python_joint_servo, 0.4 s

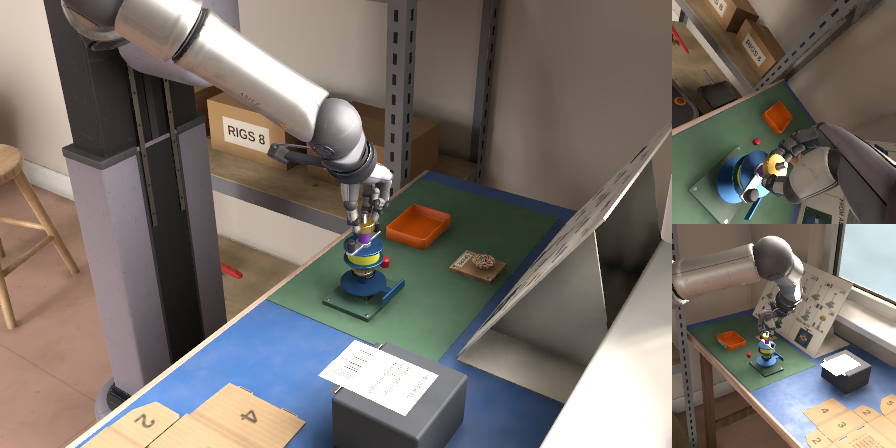R joints 119 39 34 103 -24 -35 -83, 446 -81 130, 0 -2 -100, -4 100 -2, 22, tips 13 22 104, 20 56 105, 5 57 105, -8 36 47. Torso joints 742. Base. Camera 931 -831 652, -50 70 -51, 82 57 -1
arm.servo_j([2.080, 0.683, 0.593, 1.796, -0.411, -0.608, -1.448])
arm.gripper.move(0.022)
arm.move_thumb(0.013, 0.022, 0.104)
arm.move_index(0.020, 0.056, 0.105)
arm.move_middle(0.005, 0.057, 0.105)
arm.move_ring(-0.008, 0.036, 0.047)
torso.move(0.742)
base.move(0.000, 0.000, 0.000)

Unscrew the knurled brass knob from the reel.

arm.servo_j([1.865, 0.466, 0.798, 1.396, -0.512, -1.310, -2.148])
arm.gripper.move(0.007)
arm.move_thumb(0.014, 0.044, 0.097)
arm.move_index(0.018, 0.046, 0.102)
arm.move_middle(0.005, 0.045, 0.101)
